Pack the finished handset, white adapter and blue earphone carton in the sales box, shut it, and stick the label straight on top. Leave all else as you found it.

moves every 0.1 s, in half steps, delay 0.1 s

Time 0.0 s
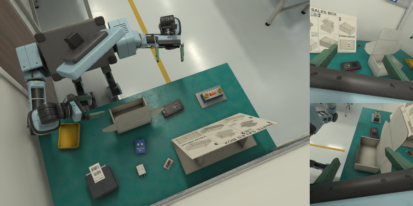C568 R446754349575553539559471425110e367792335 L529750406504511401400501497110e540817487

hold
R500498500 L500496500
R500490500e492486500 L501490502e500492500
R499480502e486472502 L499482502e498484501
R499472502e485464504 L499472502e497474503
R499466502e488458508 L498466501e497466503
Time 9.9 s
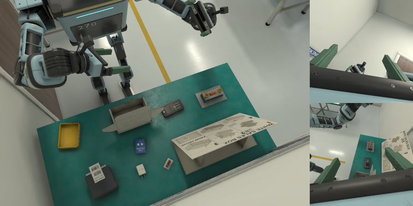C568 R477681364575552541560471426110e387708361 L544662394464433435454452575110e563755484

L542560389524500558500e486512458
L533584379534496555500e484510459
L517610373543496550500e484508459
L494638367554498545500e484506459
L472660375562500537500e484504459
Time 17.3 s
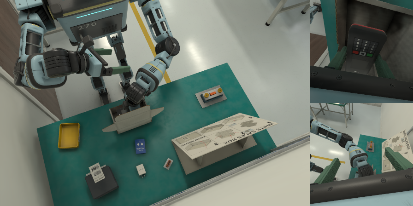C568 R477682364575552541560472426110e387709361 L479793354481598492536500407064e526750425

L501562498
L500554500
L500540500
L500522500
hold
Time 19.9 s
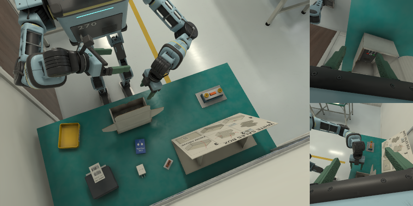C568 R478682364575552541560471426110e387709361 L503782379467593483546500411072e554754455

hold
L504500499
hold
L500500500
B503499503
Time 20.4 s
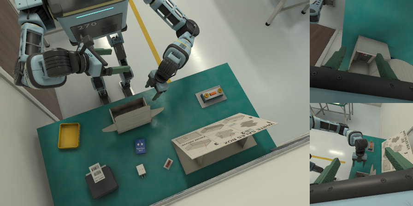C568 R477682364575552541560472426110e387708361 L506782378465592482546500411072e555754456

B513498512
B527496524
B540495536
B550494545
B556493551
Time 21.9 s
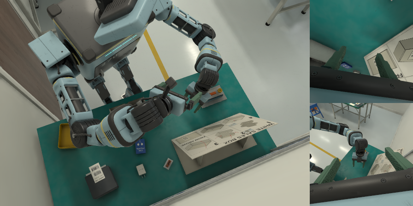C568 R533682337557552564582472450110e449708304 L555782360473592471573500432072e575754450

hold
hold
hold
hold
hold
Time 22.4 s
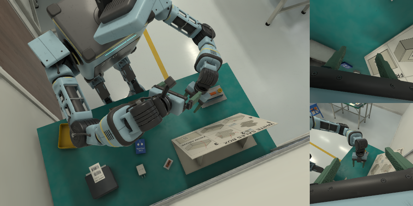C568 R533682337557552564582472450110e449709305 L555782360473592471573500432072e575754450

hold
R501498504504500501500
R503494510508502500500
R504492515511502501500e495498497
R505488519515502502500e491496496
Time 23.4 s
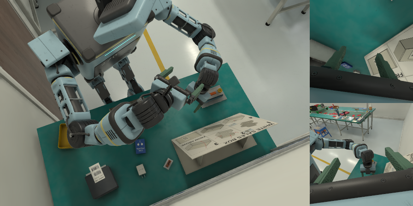C568 R536676345559536573580490440110e447708304 L555782360474592471573499432072e575754450

R508474529543506513500e490502494
R507468527547506514500e486500494
R509470525553506519500e486502494
R512470520558508521500e486502494
R515474510561508527500e483504492
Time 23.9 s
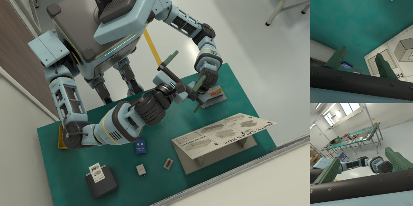C568 R538668353560510579574530440110e444708302 L555782360473592471573500432072e575754450

R517476502564508530500e483502492
R521480492569510533500e481502493
R525484485572510536500e479500493
R529498471575512539500e481502493
R534512459578514541500e479504491
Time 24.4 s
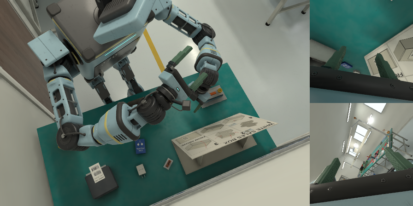C568 R544663351569481570551581472110e439708300 L555782360474592471573500432072e575754450

R538522448581516544500
R537536440581518546500
R535554430581520546500
R533574425581524546500
R528592420579528547500
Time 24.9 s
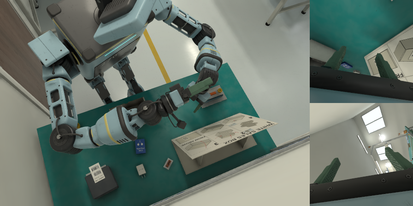C568 R554673335590473535512591539110e433709298 L555782360473592471573500432072e575754450

R517608419579532547500
R504624418577536545500e476500494
R491636422575538546500e478498496
R475640426570542545500e478498496
R461648432566546544500e480498495
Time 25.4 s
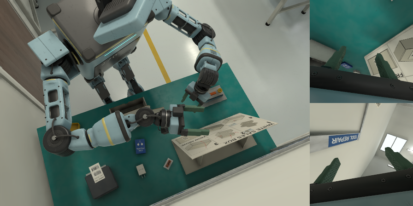C568 R555706313600505493504543590110e427710297 L555782360474592471573500432072e575754450

R443646437561550541500e478498496
R428638443554550539500e476500496
R417628448550552538500e476500496
R410622458546550537500e481502497
R405608470539548535500e479500498
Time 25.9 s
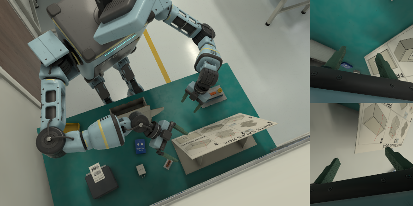C568 R534748296574556463547496588110e419711295 L555782360473592471573500432072e575754450

R403596479532546533500e483500498
R404584483529546531500e483500498
R406568484526544528500e481504499
R411552485521540523500e479502500
R418544489518536522500
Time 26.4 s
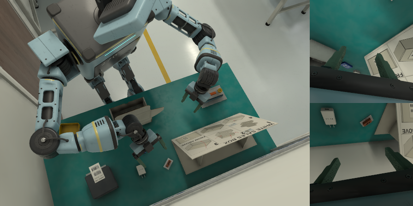C568 R507769292538582458581493559110e413711295 L555782360473592471573500432072e575754450

R432534494514530519500
R444526499511524516500
R454520500508520512500
R468512498507514509500
R481506499504508505500
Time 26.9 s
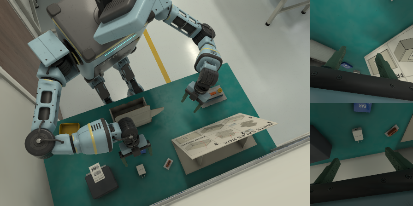C568 R493776291518590460592499540110e409713295 L555782360473592471573500432072e575754450

hold
hold
hold
R504496499500500500460
R505498496500500500460
R505538496500498500462e508512500
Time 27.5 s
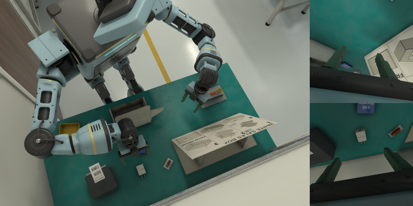C568 R492776291516591461593500538097e409713295 L555782360473592471573500432072e575754450

R507582494e513532501
R508594490e515542502
R508584485e516538504
R509576481
R510568475
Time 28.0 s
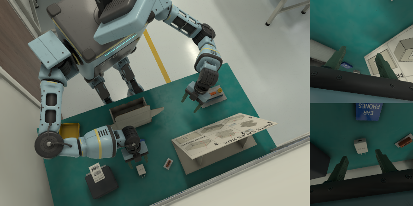C568 R494798287516591461592500539066e414722295 L555782360474592471573500432072e575754450

R510556476
R509544481
R506524490
hold
hold
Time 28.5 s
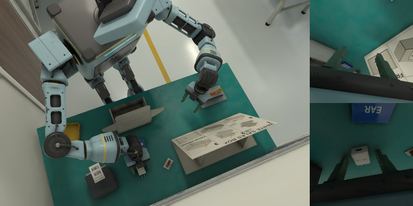C568 R496808283516591461592500539066e417728296 L555782360474592471573500432072e575754450

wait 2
R500500500500500500460
R500500500500500500460
R500500500500500500460
R500500500500500500460
R500500500500500500464
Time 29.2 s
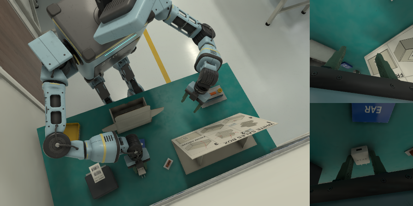C568 R496808283516591461592500539036e416728296 L555782360473592471573500432072e575754450

hold
R500486500
R500462500e495476495
R511438501e500464494
R530426504e518464497
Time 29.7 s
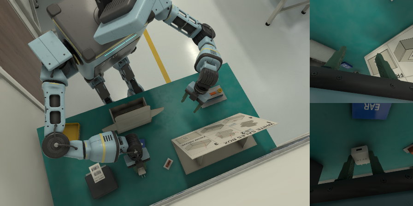C568 R496804283516591461592500539035e416725296 L555782360473592471573500432072e575754450

R552424508e540468501
R571426509e562468506
R578434512
R578434512
R567442511
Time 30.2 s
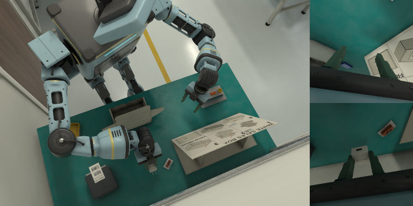C568 R511784285516591461592500539035e428717297 L555782360473592471573500432072e575754450

R550458507
R530474502
R513488501
hold
hold
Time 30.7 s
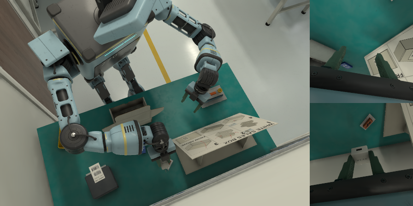C568 R523774287516591461592500539035e438713300 L555782360473592471573500432072e575754450

B500500499
B500502494
B500504483
B500507470
B500510458
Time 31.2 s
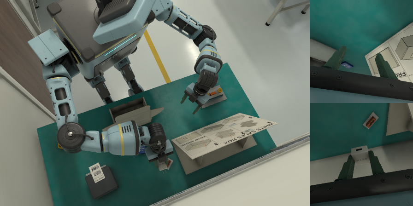C568 R518774285515591460594500535035e435713300 L554782357472592472571500429072e576754447

B500513448
B500514440
B501516433
B501517429
B501518426
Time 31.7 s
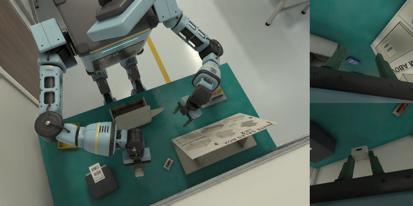C568 R487774277505591458599500511035e410713314 L539782339466592480551500414072e584754419

B501518424
B501517426
B501516430
B501515435
B500514443
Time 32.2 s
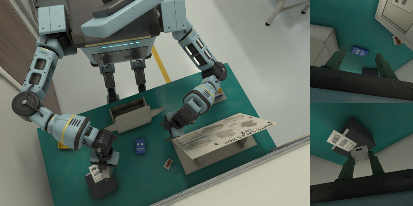C568 R455774277494591458599500486035e391713330 L521782324462592489527500404072e584754393

B500512453
B500509463
B500506474
B500503486
hold
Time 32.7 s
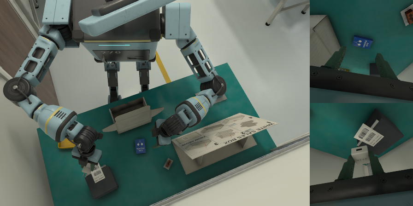C568 R437774281488591460596500471035e380713345 L509782317461592495513500401072e581754374

hold
hold
hold
L489516497500500500533
L476534494
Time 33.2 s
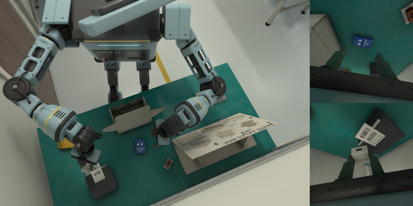C568 R436774281488591460596500471035e379713345 L508783317461592494513499401072e581754373

L466548491
L461556488500502500500
L464560491
L472558495
L476556496
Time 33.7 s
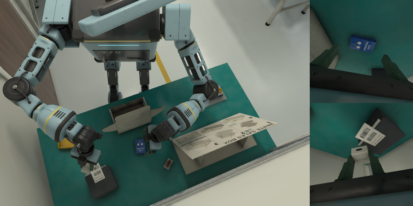C568 R436774281488591460596500471035e379713345 L499799315461592495512500401105e572761372

L477554498
L481544497
L485534500
L494518500
hold
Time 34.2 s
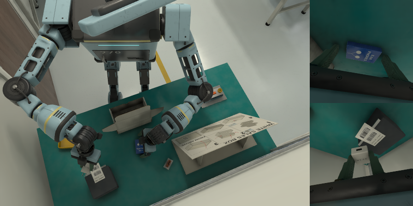C568 R436774281488591460596500471035e379713345 L494809314461592495512500401105e568764373

hold
L500500500500500500460
L500500500500500500460
L499500498500500500460
L499500498500500500460
L500500500500500500460
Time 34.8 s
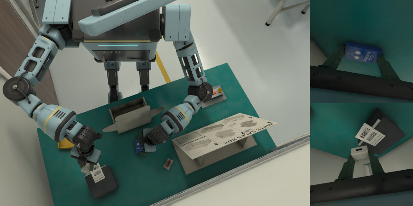C568 R436774281488591460596500471035e379713345 L494809314461592495512500401073e568765373

L500500500500500500490
R500492500 L500486500500500500490
R500480500 L500462500500500500490
R500464500 L513440501500496500500
R500454500 L534432503500490500500
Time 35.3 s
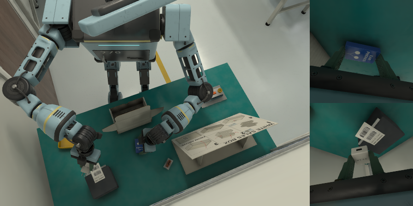C568 R436771281488591460596500471035e379711345 L494803314461592495512500401072e569762372

R501446502 L558432507500484500500
R501438502 L577438508500480500500
R500438500e501466502 L586444510500476500500
R500446500e502468501 L584446512502472499500
R500458500 L569452510502468499500
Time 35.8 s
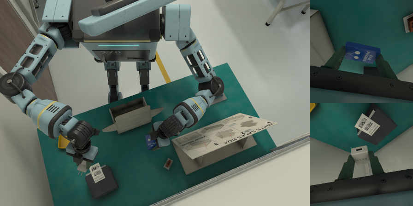C568 R436755281488591459596500471035e379703346 L513786316463592487531499405072e585755378

R500470500 L546466508501466502500
R500482500 L525478508500464500500
L513482509500464500500
L507484509500464500500
L505486509502464499500
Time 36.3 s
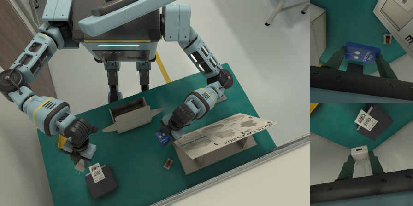C568 R436750281488591460596500471035e379701346 L522778319468592477558500418072e590754383

L505486509502464499500
L507482511500464500500
L511480511500464500500
L515480510500466500500
L513484509500470500500
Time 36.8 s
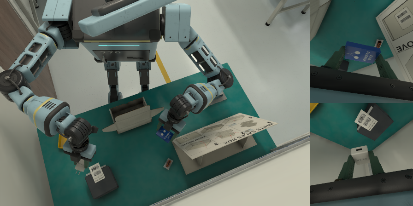C568 R436750281488591460596500471035e379701346 L525773322479592467584500446072e591754384

L510488506500478500500
L505492505500488500500
L502496501500494500500
hold
hold
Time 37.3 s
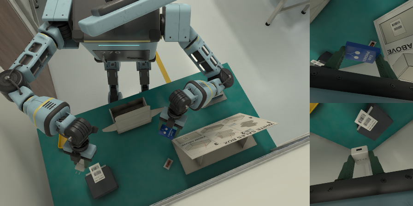C568 R436750281488591460596500471035e379701346 L527771323484592464591500459072e591754384

R500496500 L500498500
R500480500498500501500e502518501 L499484498498500501500e501484504
R500456500e508530506 L499462498e498466507
R500442500496500499500e516524512 L500446500498500501500e492454510
R500448500e525520516 L500450500498500501500e492454515
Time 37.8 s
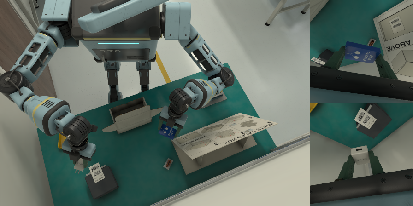C568 R437744281488590459596500471035e380704347 L527766323484592463591499459072e591750384

R500462500e532518520 L500462500e490456517
R500484500502500501500e538520525 L501480502502500499500e487462522
R500510500504500501500e534536518 L501502502504500499500e490486517
R500520500e521536507 L501512502504500501500
hold
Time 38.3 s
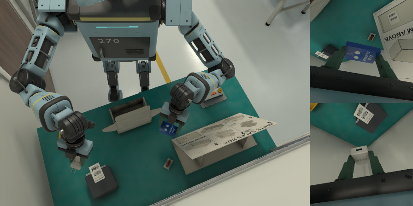C568 R437735281488590459596499471035e388710352 L527757323484592463591499459072e588739389

R501488498498500501500
hold
hold
L500500500 B494500507
B481500522
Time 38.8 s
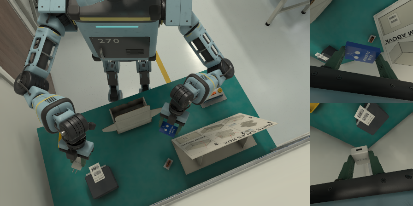C568 R437737281488591460596500471035e390713352 L527759323484592464591500460072e588740390

B467500539
B454500553
B447500561
B445500564
B448499561
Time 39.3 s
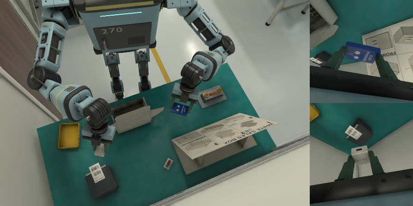C568 R461737297494591458599500486035e402712359 L543759353490592462597500474072e593740427

B454499553
B466500540
B481500523
L502504491502500499500
hold
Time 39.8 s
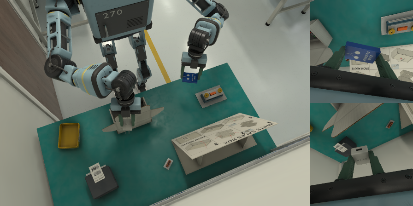C568 R483736321501590457600500504035e415712370 L555758390497592460600500492072e591740471

hold
L501498502
hold
hold
hold
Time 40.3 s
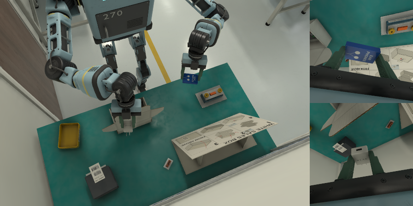C568 R483737319501591458600500504035e415712370 L555758388497592461600500491072e591740470

R499502498
hold
hold
R490500524500494500500
R478498548500488500500
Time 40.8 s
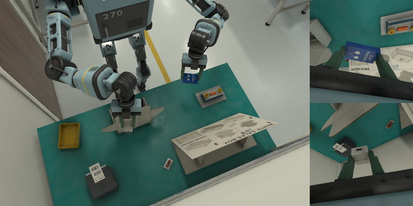C568 R483737319501591458600500504035e415713370 L555759388497592461600500492072e591740470

R467492569500484500500e439506498
R462486587500482500500e424480496
R458486595500480500500e418460498
R458496590502478501500e426468504
R468536571504480501500e441504510
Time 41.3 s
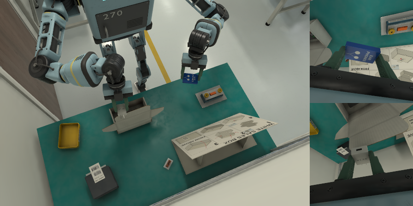C568 R473734341509590457598500521035e394709370 L555758388497592461600500491072e591740470

R479578545502484501500e454536515
R488602524502488501500e467548515
R496604507500492500500e475548515
R500606500500494500500e482552517
R499604496499494498500e487556522
